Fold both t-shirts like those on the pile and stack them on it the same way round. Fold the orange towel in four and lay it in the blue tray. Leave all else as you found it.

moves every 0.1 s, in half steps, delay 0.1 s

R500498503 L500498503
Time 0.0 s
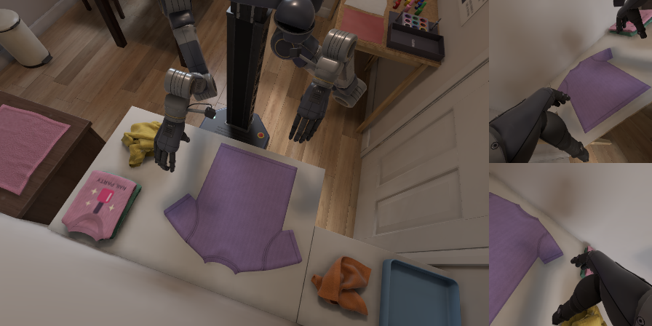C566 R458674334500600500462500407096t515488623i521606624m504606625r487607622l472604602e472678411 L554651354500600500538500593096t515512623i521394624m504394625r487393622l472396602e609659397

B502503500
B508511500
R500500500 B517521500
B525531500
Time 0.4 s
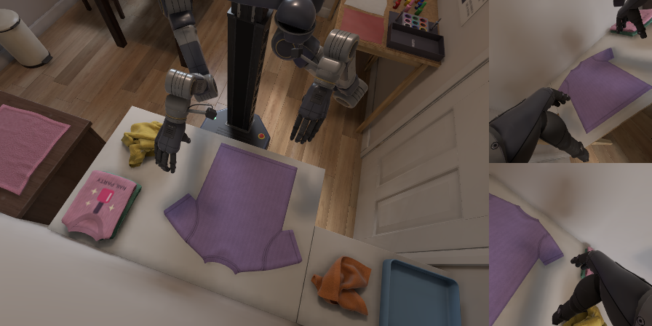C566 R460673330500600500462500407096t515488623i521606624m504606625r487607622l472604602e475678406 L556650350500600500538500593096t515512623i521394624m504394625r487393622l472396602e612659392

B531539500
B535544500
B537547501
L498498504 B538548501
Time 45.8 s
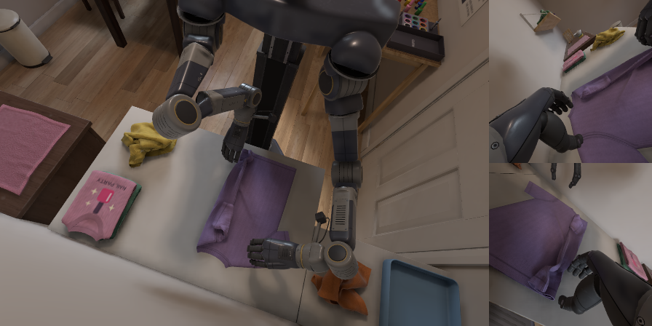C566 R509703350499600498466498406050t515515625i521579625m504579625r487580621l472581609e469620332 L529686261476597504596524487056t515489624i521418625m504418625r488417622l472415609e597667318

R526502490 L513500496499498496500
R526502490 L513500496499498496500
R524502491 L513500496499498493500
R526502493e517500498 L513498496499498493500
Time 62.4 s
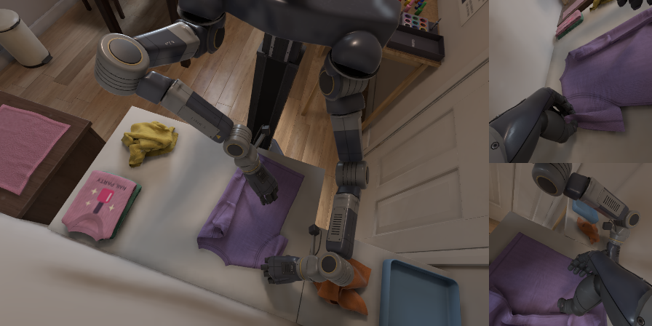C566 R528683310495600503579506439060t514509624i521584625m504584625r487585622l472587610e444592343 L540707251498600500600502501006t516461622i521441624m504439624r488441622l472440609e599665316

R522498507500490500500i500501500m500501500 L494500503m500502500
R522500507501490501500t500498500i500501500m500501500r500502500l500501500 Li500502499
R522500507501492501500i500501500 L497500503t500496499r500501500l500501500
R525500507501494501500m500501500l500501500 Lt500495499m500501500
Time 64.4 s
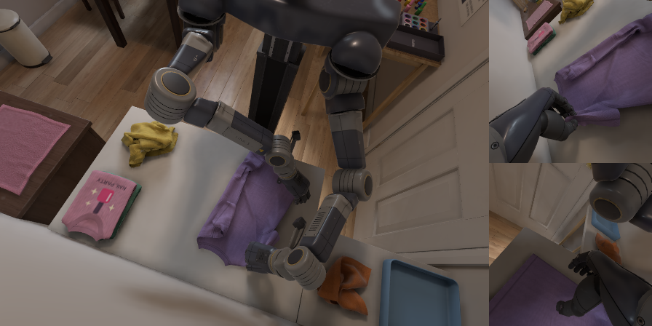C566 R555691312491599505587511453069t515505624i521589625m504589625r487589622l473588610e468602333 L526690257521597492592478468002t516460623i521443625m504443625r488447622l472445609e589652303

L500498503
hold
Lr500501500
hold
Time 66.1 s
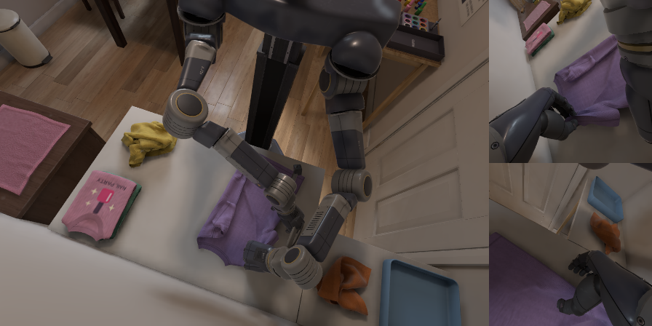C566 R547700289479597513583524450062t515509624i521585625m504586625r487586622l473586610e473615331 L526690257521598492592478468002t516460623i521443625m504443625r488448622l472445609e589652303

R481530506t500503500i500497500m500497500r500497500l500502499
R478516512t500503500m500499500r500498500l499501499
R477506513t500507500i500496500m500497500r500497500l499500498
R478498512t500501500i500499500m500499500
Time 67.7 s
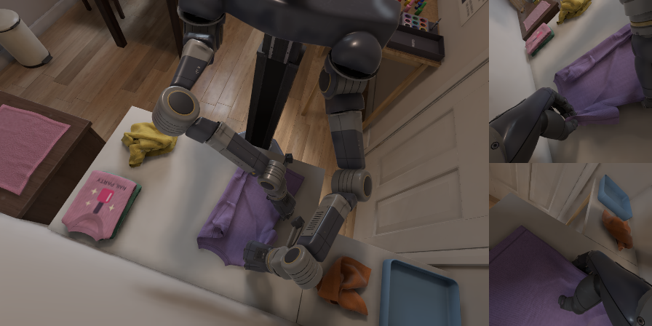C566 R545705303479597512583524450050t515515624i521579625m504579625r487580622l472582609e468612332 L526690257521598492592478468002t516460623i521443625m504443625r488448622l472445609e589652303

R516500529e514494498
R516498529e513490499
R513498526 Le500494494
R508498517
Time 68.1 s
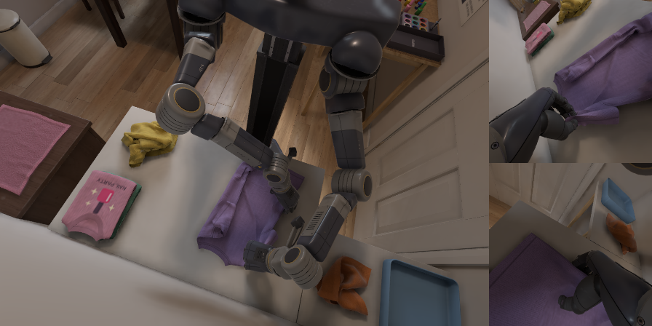C566 R548705309479597512583524450050t515515624i521579625m504579625r487580622l472582609e471609332 L526691258521598493592478468002t516460623i521443625m504443625r488448622l472445609e590652303

R504498507
hold
hold
hold
R505500514l500499500
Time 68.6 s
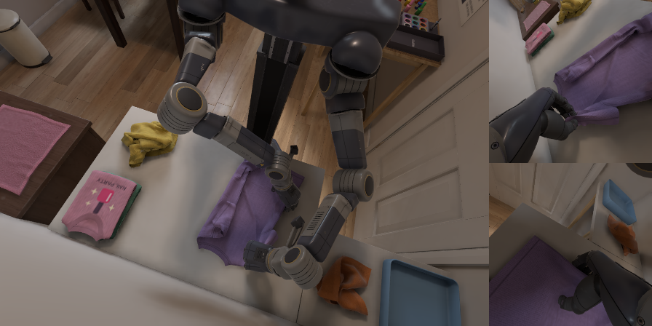C566 R549705309479597512583524450050t515515624i521579625m504579625r487580622l472582609e472609332 L526690257521598493592478468002t516460623i521443625m504443625r488448622l472445609e590651303

R511500527t500501500i500499500r500496500l500496500
R515498535m500499500r500499500l500499500
R516498532500500500500r500498500l500498500
R516500532m500499500r500501500l500501500
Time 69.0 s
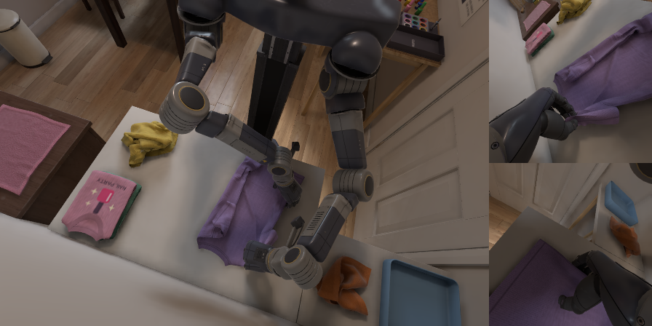C566 R552705315479597512583524450048t515515624i521579625m504579625r487578622l472580609e474608331 L526690257521598492592478468002t516460623i521443625m504443625r488448622l472445609e590651303

R516500532t500501500i500499500r500498500l500498500e518494499
R514498533m500499500r500501500l500501500e517488501
R514498533r500498500l500499500e517492501
R516500532r500501500l500501500e517496501
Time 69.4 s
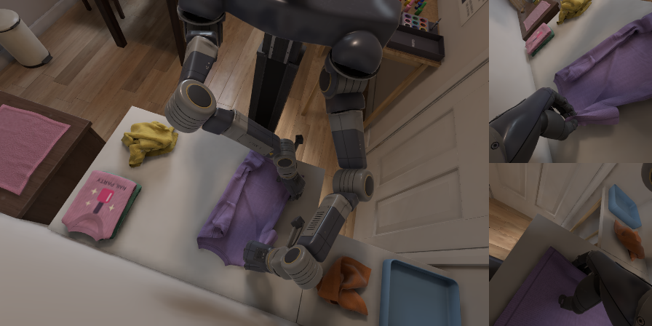C566 R555705321479597512583524450047t515516624i521578626m504578625r487578622l472580609e478606332 L526691257521598493592478468002t516460623i521443625m504443625r488448622l472445609e590652303

R516498532r500498500l500498500
R516500532t500501500i500499500m500499500r500500499l501500500
R516500532r500498500l500498500
R514500533t500505500i500497500m500498500r500495500l500495500
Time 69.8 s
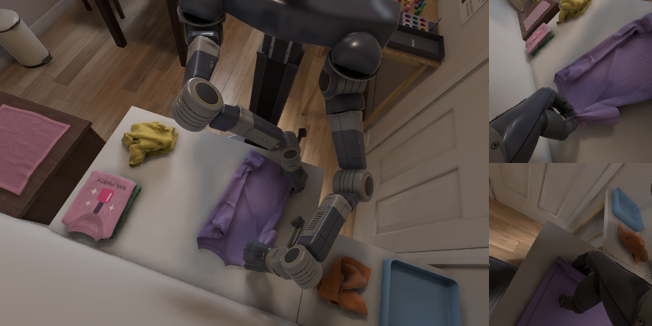C566 R559705328479597512583524450046t515516624i521577626m504577625r487577621l473579609e482605332 L526690257521598492592478468002t516460623i521443625m504443625r488448622l472445609e590652303

R514498530t500501500i500499500m500499500r500501500l500501500
R508498520r500502500l500502500
R502500509
Rt500499500
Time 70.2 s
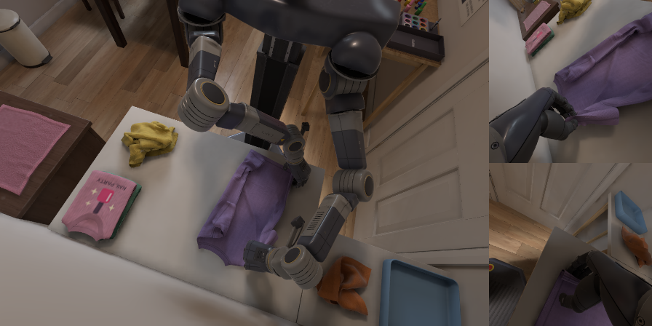C566 R561705332479597512583524450043t515518624i521576626m504576625r487576621l473578609e484606332 L526690257521598492592478468002t516460623i521443625m504443625r488448622l472445609e590652303

hold
hold
R501500501499498499500i500499500r500496500l500497500
R503500500t500505500i500497500m500498500r500494500l500494500
R504500499499498499500t500503500i500496500m500496500r500497500l500497500
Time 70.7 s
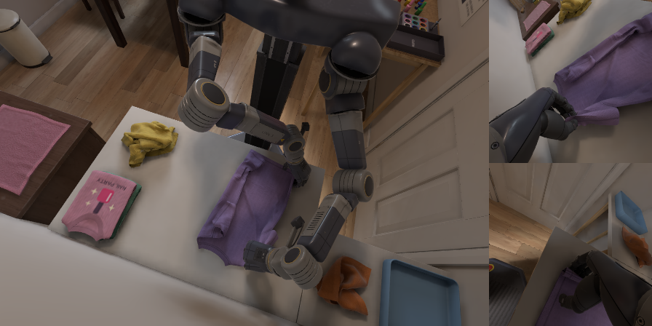C566 R561705332480597512584524450043t515518624i521575626m504576625r487574621l472577609e484606332 L526690257521598492592478468002t516460623i521443625m504443625r488448622l472445609e590652303

R504500499499498496500t500505500i500495500m500495500r500495500l500495500e503498500
R504500499t500504500i500494500m500495500l500496500e503498500
R504500499497500497500t500504500i500494500m500495500r500495500l500495500
R504502502497500497500t500504500i500494500m500495500r500496500l500496500
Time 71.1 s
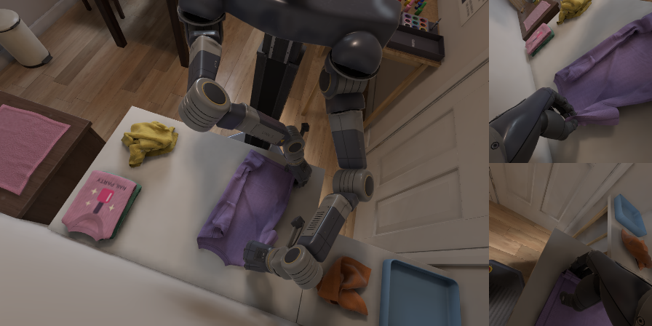C566 R563706331481598511584522451031t515523624i521569626m504570625r487568621l472571609e485606332 L526690257521598492592478468002t516460623i521443625m504443625r488448622l472445609e590651303

R503502500497500497500t500504500i500494500m500495500r500495500l500495500
R504502499t500505500m500495500r500495500l500495500
R504500499497500497500t500505500i501494500m500495500r500495500l500495500
R504500499t500505500m500495500r500496500l500496500
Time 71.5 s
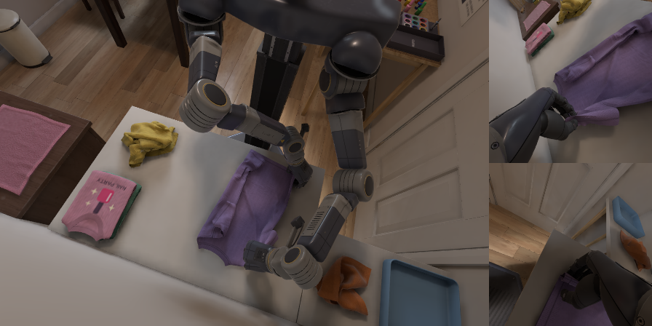C566 R564706331483598510585519451019t515528624i521562626m504563625r487562622l472564609e485607332 L526690257521598492592478468002t516460623i521443625m504443625r488448622l472445609e590651303

R503500500499500496500t500505500i500494500m500495500r500495500l500495500
R504500499t500505500i500494500m500495500r500495500l500495500
R503500500499500499500t500505500i500494500m500494500r500495500l500495500
Rt500505500i500493499m500494500r500495500l501495500
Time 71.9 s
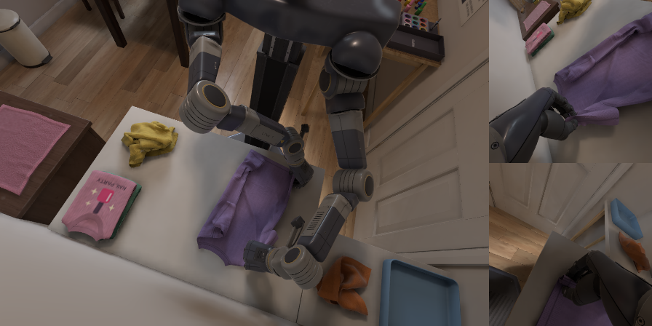C566 R565706330486599509585517451006t516535625i521555626m504557626r487556622l472558609e485607332 L526690257521598492592478468002t516460623i521443625m504443625r488448622l472445609e590651303

Rt499505500i500493499m500494500r500495500l501494500
Rt499505500m500494500r500495500l500495500
Rt500507499m500494499r500495500l500495500
Rm500498499r500496500
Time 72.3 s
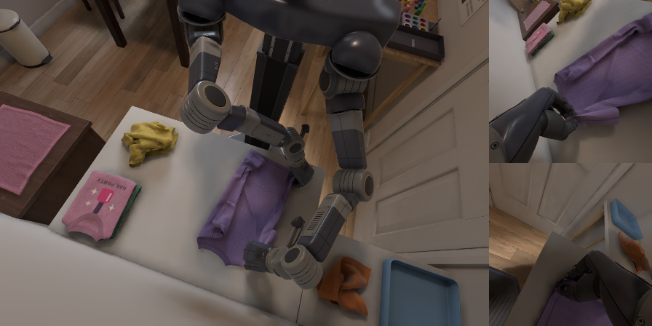C566 R565706330486599508585517451000t514537626i522550626m504550626r487550622l472552609e485607332 L526690257521598492592478468002t516460623i521443625m504443625r488448622l472445609e590651303

Rt501511497i499494498m500498499
Rt501515495i499492497m500497498
Rt502517494i498490496m500496497
Rm501496498
hold
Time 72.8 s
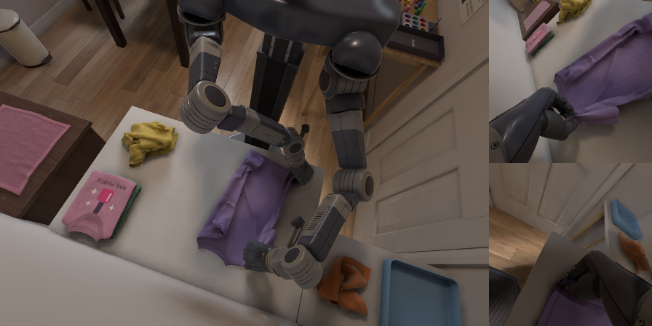C566 R565706330486599508585517451000t514538625i521551626m504549625r487547622l472549609e485607332 L526690257521598492592478468002t516460623i521443625m504443625r488448622l472445609e590651303

Ri499490496
Rm500496498
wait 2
R497494503496500496500 L493498507500504497500
R493486507493500490500 L484498512497508494500
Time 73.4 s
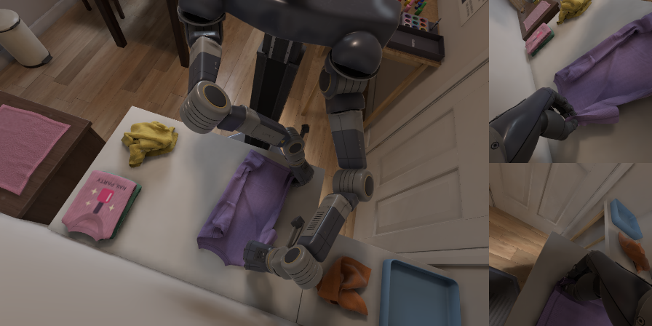C566 R565706330486599508585516450000t515539625i521551626m504549626r487547622l472549609e484607332 L526690257521597492592478468002t516460623i521443625m504443625r488448622l472445609e589651303

R487482509494498487500 L477496516496510493500
R485482511492498485500e465500500 L477498516498512491500
R485486511492498485500e459508500 L477500516498512491500
R485490511492498485500e455524501 L478500515496510493500
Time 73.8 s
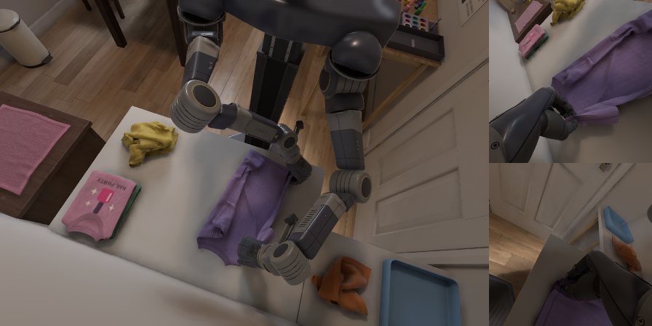C566 R563703331496600502587505451000t515539625i521551626m504549626r487547622l472549609e476607331 L521690260526596489588472461002t516460623i521443625m504443625r488448622l472445609e585650301

R485492513492498485500e448530502 L477500513495510494500m500503499
R485492513491500484500e447538505 L477502516497512494500
R484494512491500484500 L477502516497510494500
R482496513492498485500 L477504516496510493500
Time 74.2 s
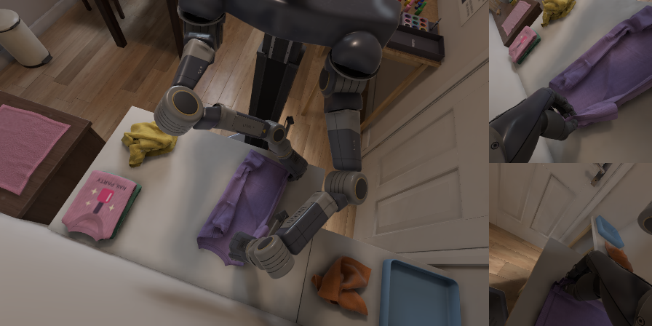C566 R560701333507600496587492452000t515539625i521551626m504549626r487547622l472549609e465616332 L517691262529594484583467455002t516460623i521443625m504443625r488448622l472445609e581649300

R481496512492498485500 L478504515495510494500
R482496513491498484500 L479506516496508496500
R482498513491500484500 L479508516497508494500
R484500512492500485500 L478510515497508494500
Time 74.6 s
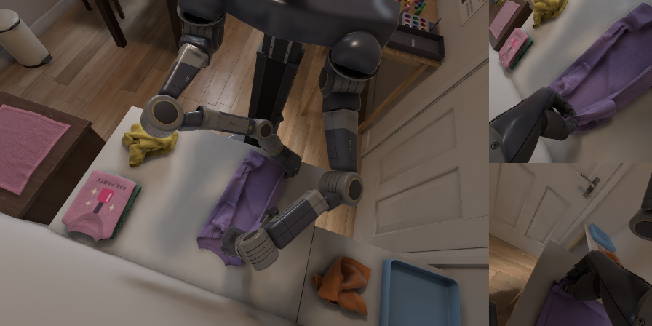C566 R557700335519598490586479454000t515539625i521551626m504549626r487547622l472549609e452628337 L512692265532592479578462450002t516460623i521443625m504443625r488448622l472445609e577648300

R484502512492500485500 L480510513496506496500
R482504513491500487500 L481510515496508496500
R482504513491500487500e451552547 L481510515496508496500
R484504515491500484500e452552554 L482510513496508496500
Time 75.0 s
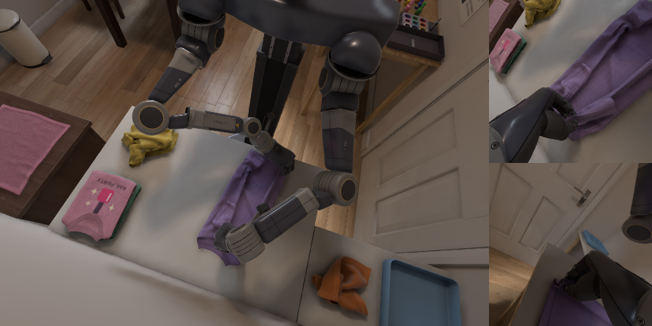C566 R554701337529594484583467455000t515538625i521551626m504549626r487547622l472549609e441640346 L508695267535590475573457447002t516460623i521443625m504443625r488448622l472445609e573648300

R484506512492500483500e455554563 L482512513496508496500t500492497
R484508512492500485500e457556569 L482514513496508496500
R483508511492500485500 L484514512496506496500
R484508512492500485500 L485516511497506497500
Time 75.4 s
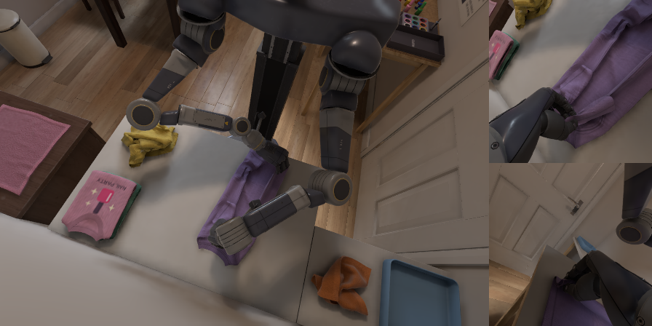C566 R550702339540589478578454458000t515538625i521551626m504549626r487547622l472549609e432652361 L504698270536588470569453444001t516460623i521443625m504443625r488448622l472445609e569648300

R484510512492500485500 L484516512497508497500
R485510511492500485500 L487516512497508497500
R491506508493498490500 L491510511497504497500
hold
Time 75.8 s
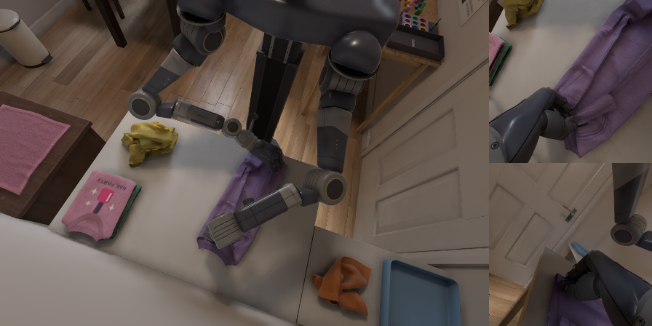C566 R547703341550582473572443461000t515538625i521551626m504549626r487547622l472549609e427663380 L501701272537587467564450442001t516460623i521443625m504444625r488448622l472445609e566649301

R501502501500500500500
hold
hold
hold
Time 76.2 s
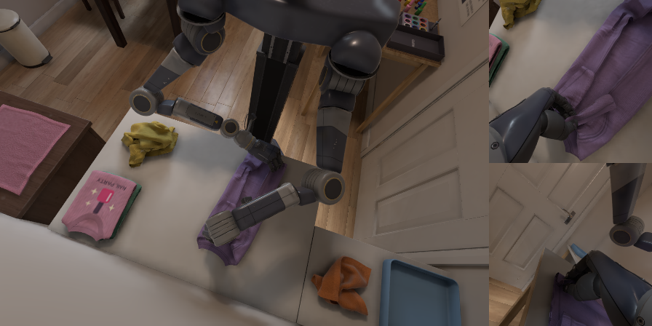C566 R547704341550582473572443461000t515538625i521551626m504549626r487547622l472549609e428663381 L500701272537587467564450442001t516460623i521443625m504444625r488448622l472445609e566649301

hold
R501498501
hold
hold
R506496500 L503498497
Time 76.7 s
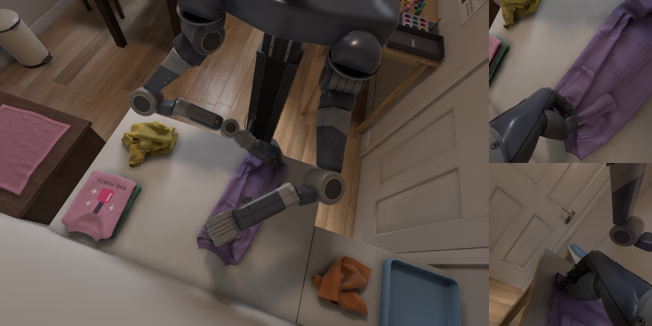C566 R547704341550582473572443461000t515538625i521551626m504549626r487547622l472549609e428663380 L500701272537587467564450442001t516460623i521443625m504444625r488448622l472445609e566649301

R509494498t501513496i499492497m500497499r500501500l500501500 L504496496t500495498i500504499m500501500r500499500l500499500
R509494498t501503498i500502500m500506500r500508500l499509501 L507494496t499503500i500498500m500496500r499492500l499493500
R509494498t501502499i500503500m500505500l500507500 L507494496t499507501i500496501m500495501r500492500l499492500
R509494498t501492499i500512500m500512500r500513500l500513500 L507494496t499515501i500488500m500488500r500489500l500487500
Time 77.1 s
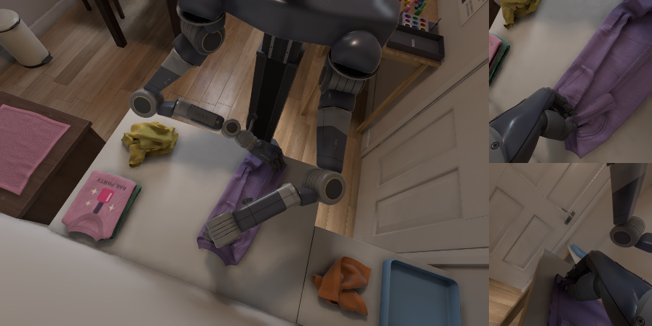C566 R549703340550582473572443461000t514539625i521552626m504552625r487551622l472554610e429663378 L501701271537587467564450442005t516462623i521442625m504441625r487443622l471441609e566648300

R504494499t501497500i500506499m500504500r500504500l501504499 L504492499t499508501i500495500m500496500r500494500l501494500
R490490507500500503500t500490500i500511499m500510500r500509500l501506499 L495486507503498503500t500509500i500492500m500493500r500490500l501491500
R477486516501500504500t500497500i500503500m500503500r500504500l500503500 L487478512504494504500t500504500i500497500m500497500r500495500l501496500
R471484518503500506500t500491500i500509500m500510500r500509500l500509500 L482472513505490506500t500505500i500495500m500495500r500494500l500494500
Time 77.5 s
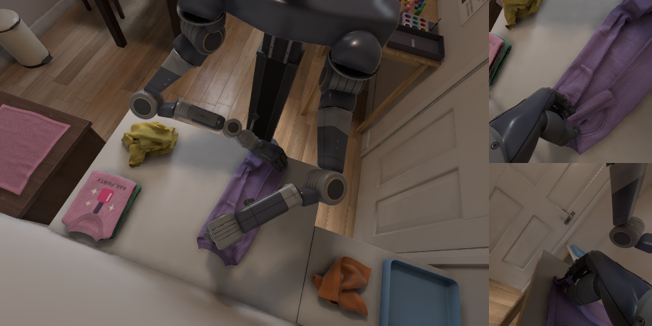C566 R548701341549583473573444461016t515532624i521563625m504562625r487562622l473562609e427660376 L501698271536588468566452442026t515474624i521432625m504432625r487432622l472430609e566648300

R471482516504500507500t500497500i500503500m500503500r500504500l500506500 L484468512508490509500l500497500
R473480511505500509500t500494500i500506500m500506500r500506500l500507500 L494466505509490513500t500504500i500497500m500496500r500496500l500496500e510490493
R476478509506500513500i500502500m500503500 L501462499509488516500t500504500i500497500m500496500r500496500l500497500
R476476506508500515500t500496500i500503500m500504500r500504500l500504500e492414437 L507462493511486517500i500497500l500497500
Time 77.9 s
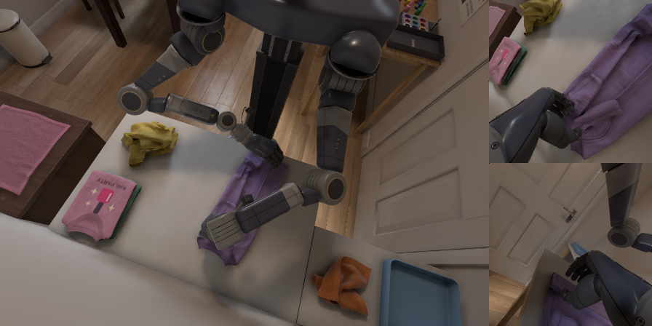C566 R541697344544586476576449459028t515526624i521569625m504569626r487569622l473571609e422648370 L498692273531592476573460445035t515478624i521428625m504428625r487427622l472425609e568646299

R476474503509500516500t500496500i500503500m500503500r500503500l500503500e497406438 L509466489513488518500t500504500i500496500m500497500r500497500l500497500
R476474500509500516500e504404445 L514472482513488518500
R476474497509500516500t500497500i500503500m500503500r500503500l500503500e511402452 L517476480512488516500
R476474495509500516500 L512486486507494510500r500499500
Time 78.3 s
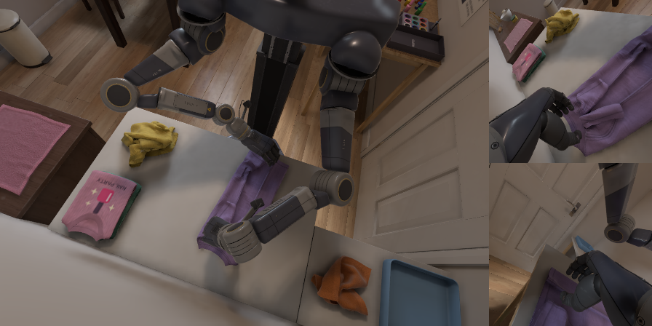C566 R535692344534592482581462456036t515521624i521572625m504572626r487573622l472574609e423627357 L500685270520597487583476450043t515482624i521424625m504424625r487424622l472422609e573647299

R478474490509500516500t500497500i500502500m500502500r500503500l500503500
R478474488508500515500 L500500503500500500500
R478474485506500513500t500497500i500502500m500502500r500502500l500502500 L500500503
R480476481508500515500
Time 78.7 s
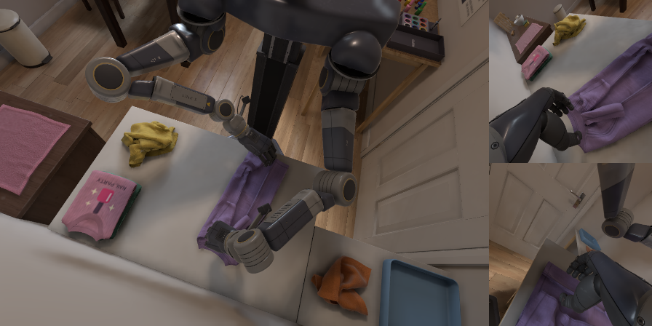C566 R530686342523597488585474454041t515519624i521575625m504575626r487576622l472578609e427605352 L501684268518598490584480451044t515483624i521424625m504424625r487423622l472422609e573647299

R482478481506500513500
R492486488502500509500
hold
L500498503
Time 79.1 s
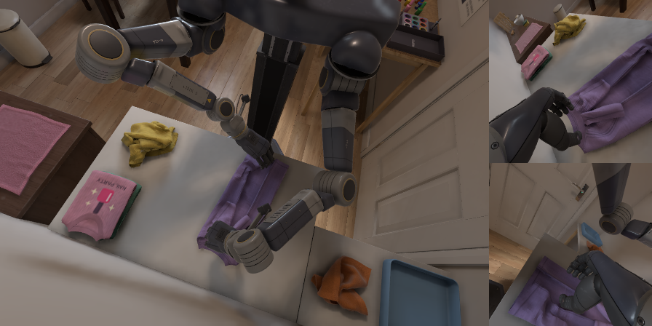C566 R527683338515599492587483453044t515517624i521576625m503576626r487577622l472579609e432592351 L501684268518598490584479451044t515483624i521424625m504424625r487423622l472422609e573647299

hold
B500501500
B496509500
B490523500
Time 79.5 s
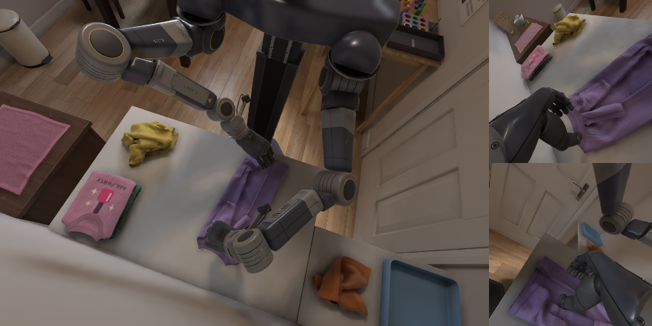C566 R527683338515598492587483453044t515517624i521576625m503576626r487577622l472579609e434592351 L501684268518598490584479451044t515483624i521424625m504424625r487423622l472422609e575647299

R507498502 B485535500
B484539500
B486533500
B492519500
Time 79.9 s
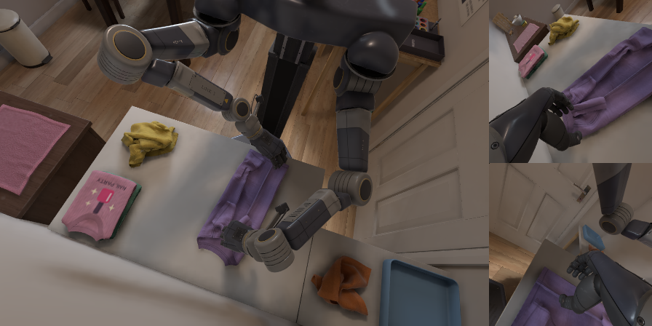C566 R544683339515599492587483454044t515517624i521576625m503576626r487577622l472579609e450592351 L518684269517598490585480451044t515483624i521424625m504424625r487423622l472422609e591647299

hold
hold
R490500504
hold
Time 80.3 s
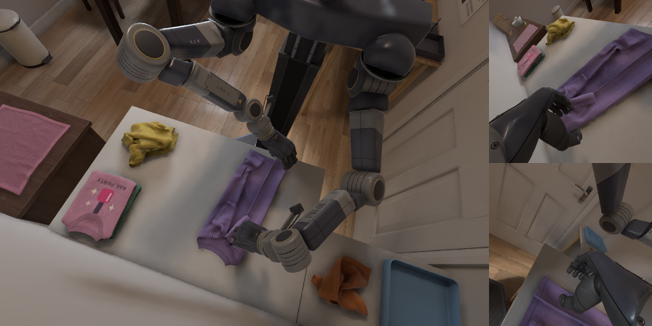C566 R544683338516598492587482453044t515517624i521576625m503576626r487577622l472579609e451592352 L518684269518598490584479450044t515483624i521424625m504424625r487423622l472422609e592646299

hold
hold
hold
hold
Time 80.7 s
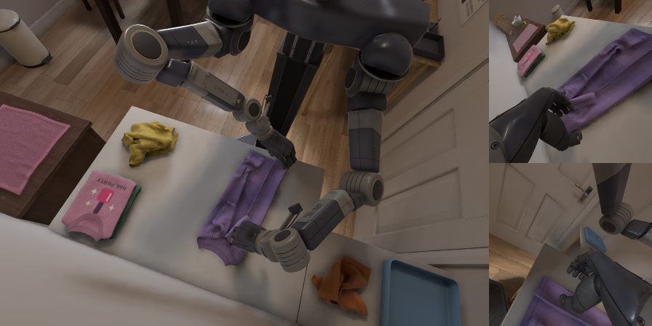C566 R546683339515599492587483453044t515517624i521576625m503576626r487577622l472579609e451592352 L520684269518598490584480451044t515483624i521424625m504424625r487423622l472422609e592647299

hold
R498498504500498500500i500501500l500501500 L504498507500502500500t500501500i500499500m500499500r500499500l500498500
R490498509500486506500t500498500i500502500m501502500r500502500l500502500 L520494528499510499500t500502500i500498500m500498500r500498500l500497500
R479496516501478510500 L533492548499518499500m500498500
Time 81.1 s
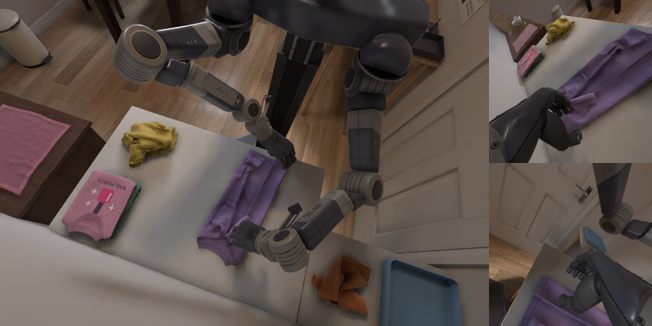C566 R545683339515599492588483455044t515517624i521576625m504576626r487577622l472579609e452589352 L520684270518598489584479449045t515483624i521423625m504423625r487423622l472421609e594648300

R484496512500484508500e511462512 L524494538
R494498505501494504500e497496506 L509498516500504500500
R499500501e484516504
Re481522503
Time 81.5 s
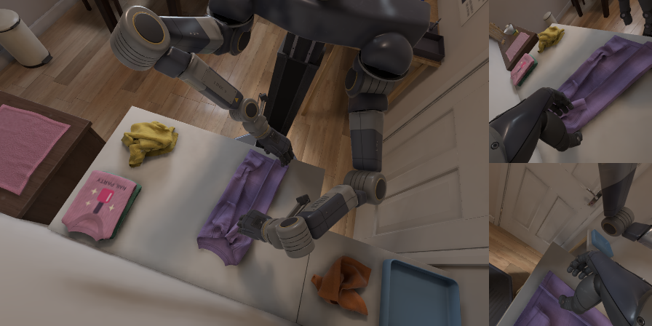C566 R542682341511599494592488464047t514515624i521578625m504578626r487578622l472580609e452586354 L525683276517598487580479443048t515485624i521422625m504422625r487421622l472419609e597650301

Re483524505
Re481526506
Re480530508
Re477532507
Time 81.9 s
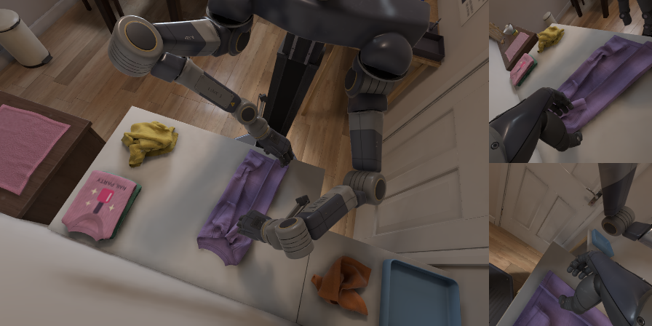C566 R542682341511599494592488464047t514515624i521578625m504578626r487578622l472580609e447592355 L524683276517598487579479443048t515485624i521422625m504422625r487421622l472419609e597650301

Re476538509
Re475546512
Re471556516
Re472560517
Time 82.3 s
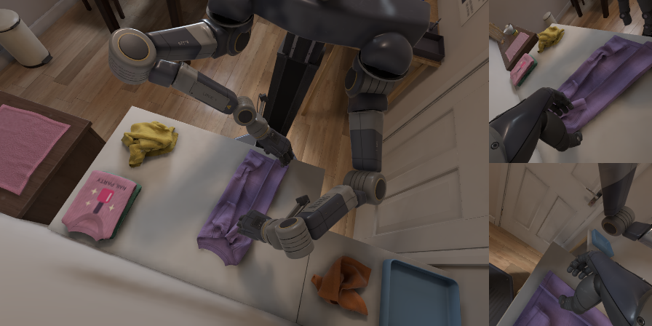C566 R542682341511599494592488464047t514515624i521578625m504578626r487578622l472580609e441603358 L524683276517598488580479443048t515485624i521422625m504422625r487421622l472419609e597650301

Re475570520
Rl500501500e478576523 Lt500501500m500499500r500499500
R494500508500492503500t501498500i500502500m500502499r500502500l500502500e487532515 L512498519500508500500t500503500i500498500m500498500r500497500l500498500
R484498515500478508500t501500500i500501500m500501499r500501500l500501500e501460501 L528494545499518499500t500501500i500499500m500499500r500499500l500499500
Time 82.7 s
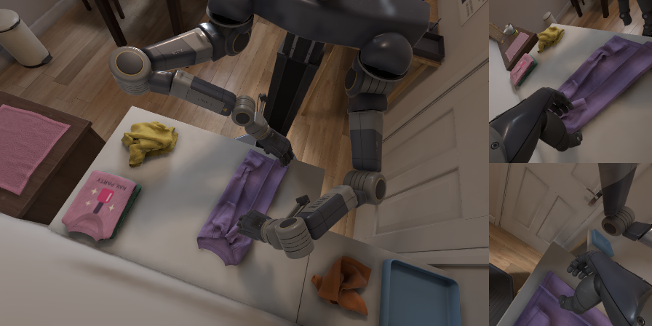C566 R542682341511599494593488464048t515515624i521578625m504578626r487579622l472581609e437615362 L524683276517598487579478443048t515485624i521422625m504421625r487421622l472419609e598650301

R476496519501472513500t500497500i500504500m500504500r500504500l500503500e506430497 L540494561499524499500t500504500i500496500m500496500r500496500l500496500
R476496519502470514500t500499500i500501500m500501500r500501500l500501500e509440498 L544496566499526499500t500501500i500499500m500499500r500499500l500499500
R478498517501468516500t500495500i500504500m500504500r500504500l500504500e507464499 L541496566499526499500t500505500i500495500m500495500r500495500l501495500e538508509
R479498519502468514500t500499500i499500500m499500500r501500500l500501500e504486499 L537496567497526497500t500501500i500499500m500499500r501500500l501498500e544490501
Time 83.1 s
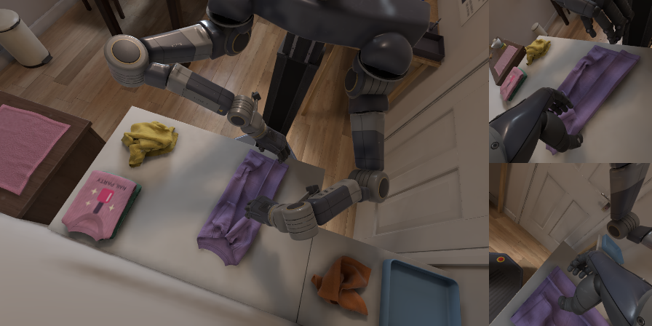C566 R536682344502600496599497484053t515513624i522581625m504581625r487581622l472583609e438603362 L532682289515597483567477430054t515488624i521419625m504418625r487418622l472416610e606654304

R481498518502470514500t500495500i499505500m500504500r500505500l500504500 L535496565497526497500t500506500i500494500m500494500r500495500l501498500e545476496
R482498519501470513500t500499500i500501500m500501500r500501500l501501500 L534498567499528499500t500501500i500499500m500499500r500500499l500498499e540476496
R485500519501468513500t500495500i500505500m500505500r500505500l500504499 L532498565499528499500t500506500i500494500m500494500r500494500l500496499e534478496
R486500518502468514500t500499500i500501500m500501500r500501500l500501500 L530498565499526499500t501501500i500499500m501500500r500499500l500497499e529478496
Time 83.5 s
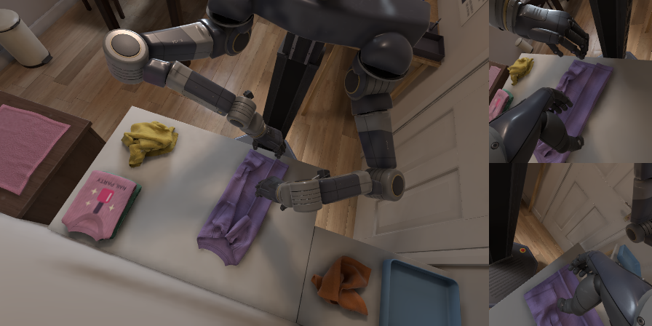C566 R532682348493600496599507508059t515510624i521584625m504584625r487585622l473587609e439603361 L540682303513597478551474418063t514492624i521414625m504414625r488415621l473412609e615650304

R489500515502470514500t500495500i500505500m500505500r500505500l500503499 L528500566497526497500t501505500i500495500m500495500r500494500l500497499e518486499
R491500514499470514500t500499500i500501500m500501500r500501500l501500500 L527502568496528498500t500501500i500499500m500499500r500499500l499500500e514492501
R491500514498470513500t500495500i500505500m500505500r500505500l500504499 L525504569494528500500t500505500i500496500m500495500r500495500l500497499e511492501
R494502517495470510500t500499500i500501500m500501500r500501500l500501500 L525504569493526498500t500501500i500499500m500499500r500499500l500499500e506498500
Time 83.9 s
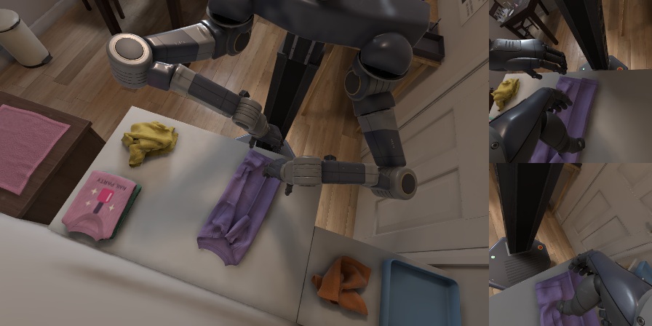C566 R529682351483598494593518531067t515506624i521588625m504588625r487589622l473590609e443602357 L545682317508596472533471410070t515496624i521410625m504410625r488410622l472409608e619647304

R494504517492468510500t500495500i500504500m500505500r500504500l500504499 L522506569493526498500t500504500i500496500m500496500r500496500l500496499e499504501
R494506517492468510500t500499500i500501500m500501500r500501500l500501500 L521508570494526500500t500501500i500499500m500499500r500499500l500499500e493506501
R495506515492468510500t500495500i500504500m500504500r500504500l500504499 L521508567494526500500t500504500i500496500m500496500r500496500l500497499
R496510517492468510500t500499500i500501500m500501500r500501500l500501500 L518510565496528498500t500501500i500499500m500499500r500499500l500499499
